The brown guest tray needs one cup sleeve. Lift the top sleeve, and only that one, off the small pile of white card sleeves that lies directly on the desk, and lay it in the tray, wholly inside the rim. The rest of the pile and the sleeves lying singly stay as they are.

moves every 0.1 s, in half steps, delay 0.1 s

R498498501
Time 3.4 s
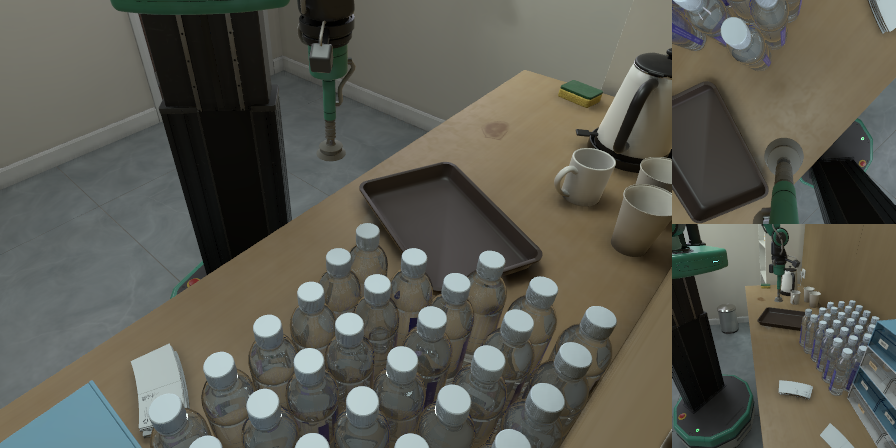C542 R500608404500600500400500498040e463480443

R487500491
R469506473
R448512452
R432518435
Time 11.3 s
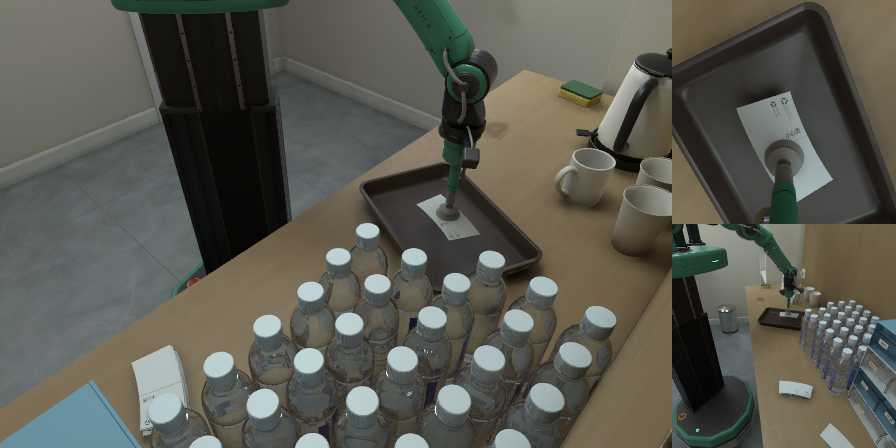C542 R553655423500600500400500498000e498534448

R496550502
R496558500
R499546498
R497532499
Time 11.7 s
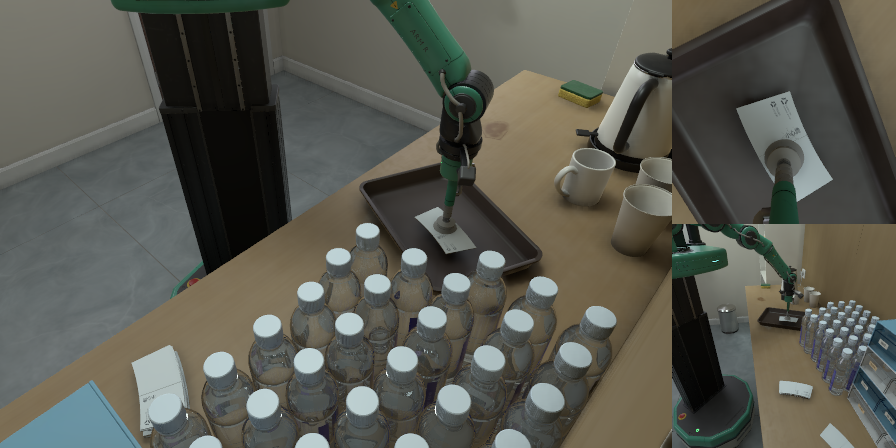C542 R553665423500600500400500498000e497546448

R498522501
hold
hold
hold
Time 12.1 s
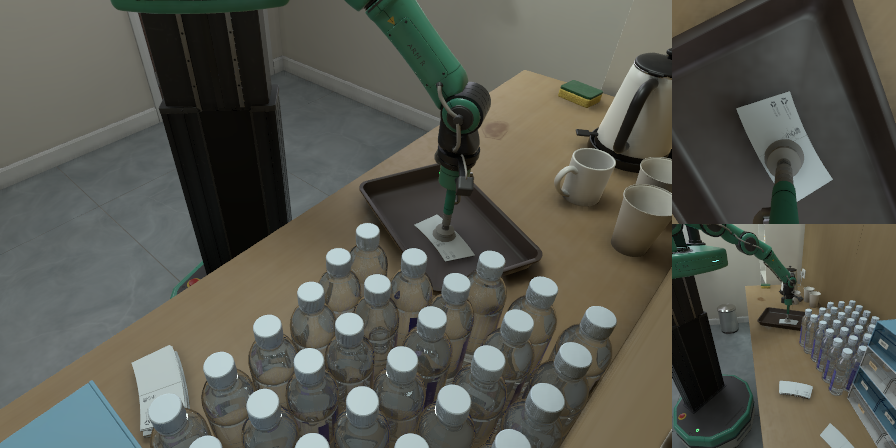C542 R553668423501600500400501498000e496549448

R496502500500500500530
hold
hold
hold
hold
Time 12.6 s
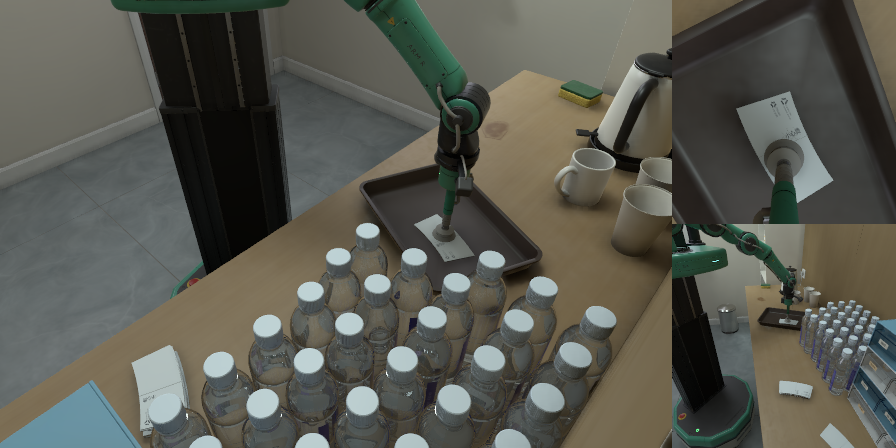C542 R553669423500600500400500498040e496549448

R498496501
R496484502
R496462502
R493432503
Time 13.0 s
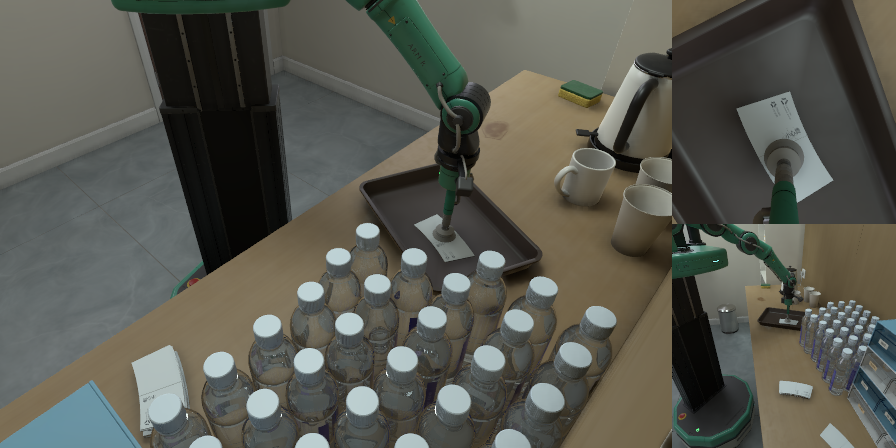C542 R553668423500600500400500498040e497548448

R486408507
R473406513
R464420517
R467446515
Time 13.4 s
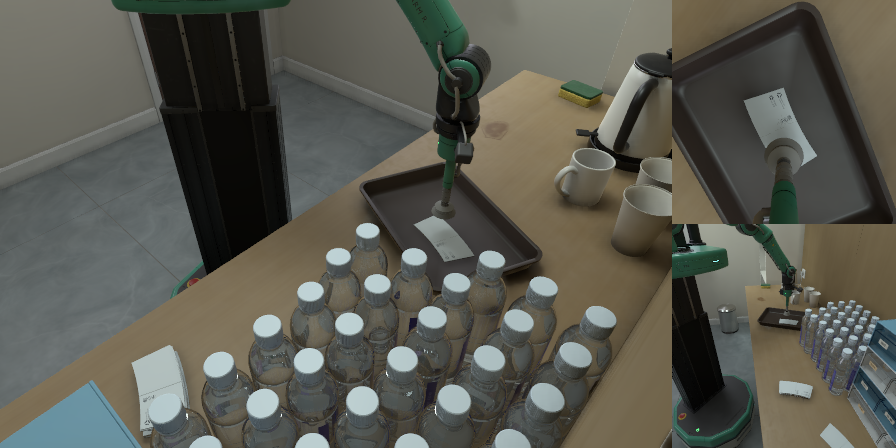C542 R549650424501600499400501498040e497522448

R484474508
R495494503
R500498500
hold
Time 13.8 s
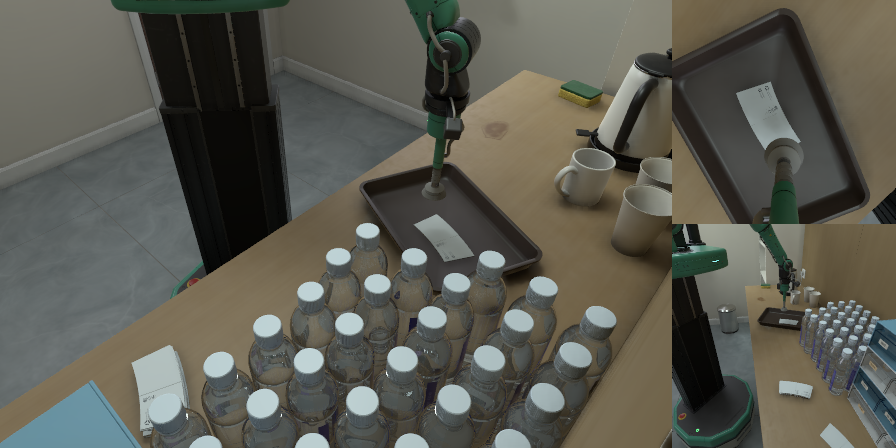C542 R546645426501600500400501498040e496518449

hold
hold
hold
hold
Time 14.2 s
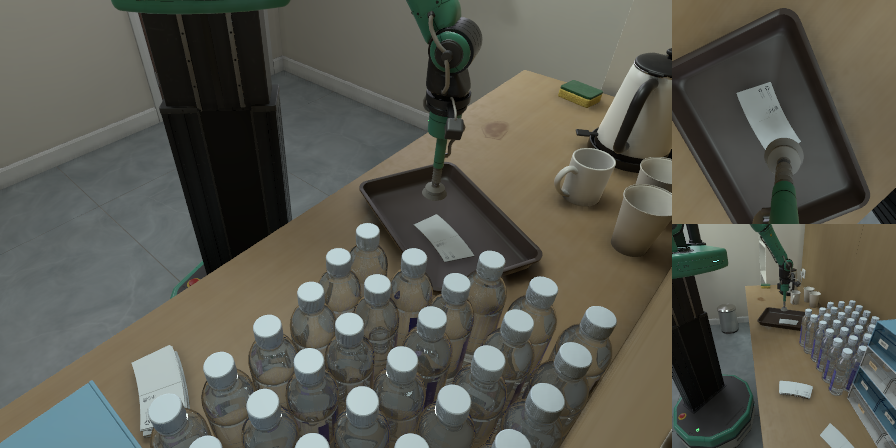C542 R546645426500600500400500498040e496518449

hold
hold
hold
hold
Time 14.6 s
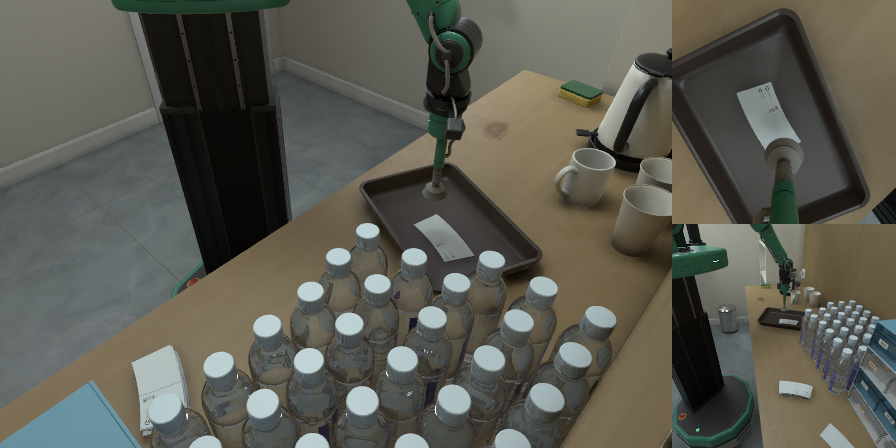C542 R546645426500600500400500498040e496518449

done
